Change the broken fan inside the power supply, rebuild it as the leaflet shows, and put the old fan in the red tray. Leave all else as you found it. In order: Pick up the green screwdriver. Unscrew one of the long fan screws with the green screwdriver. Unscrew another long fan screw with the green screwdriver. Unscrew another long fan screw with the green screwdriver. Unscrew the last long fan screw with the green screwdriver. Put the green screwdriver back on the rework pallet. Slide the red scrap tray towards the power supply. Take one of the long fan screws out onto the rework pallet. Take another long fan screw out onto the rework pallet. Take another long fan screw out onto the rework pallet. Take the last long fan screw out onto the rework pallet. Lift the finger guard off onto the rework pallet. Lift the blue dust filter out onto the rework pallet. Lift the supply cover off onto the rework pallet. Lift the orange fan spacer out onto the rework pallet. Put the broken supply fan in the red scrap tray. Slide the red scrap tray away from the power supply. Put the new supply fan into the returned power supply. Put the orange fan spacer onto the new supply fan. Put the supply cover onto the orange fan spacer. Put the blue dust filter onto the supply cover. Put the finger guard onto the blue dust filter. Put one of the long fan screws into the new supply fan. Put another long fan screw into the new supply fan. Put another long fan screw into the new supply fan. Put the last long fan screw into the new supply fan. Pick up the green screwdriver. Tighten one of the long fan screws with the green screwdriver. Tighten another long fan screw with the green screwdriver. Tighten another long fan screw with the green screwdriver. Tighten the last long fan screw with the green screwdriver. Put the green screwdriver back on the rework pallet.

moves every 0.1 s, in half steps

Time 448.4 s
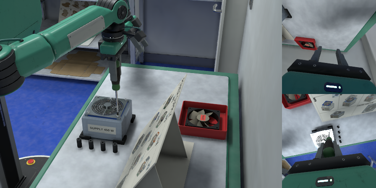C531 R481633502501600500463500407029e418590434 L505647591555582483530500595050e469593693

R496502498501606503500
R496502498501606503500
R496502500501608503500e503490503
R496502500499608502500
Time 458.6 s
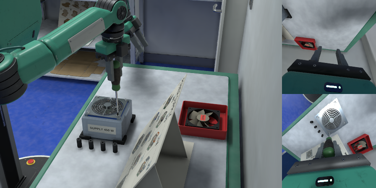C531 R480633502500600500567500574029e419595434 L505647591555582483530500595050e469593693

R498504499500610500500
R498504499500610500500
R498504499499610502500
R498504499499608502500e502496501
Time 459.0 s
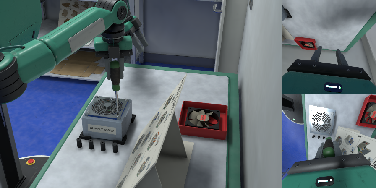C531 R480633502500600501600500500029e419595434 L505647591555582483530500595050e469593693

R498504499500608500500
R496504498500608500500
R498504499499608502500
R498504499499610502500e505492504
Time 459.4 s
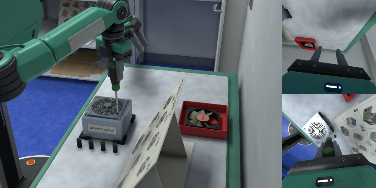C531 R481633502501600501569500428029e419594434 L505647591555582483530500595050e469593693

R498504499499610502500
R496504498499608502500
R496504498499608502500
R496504498502610501500
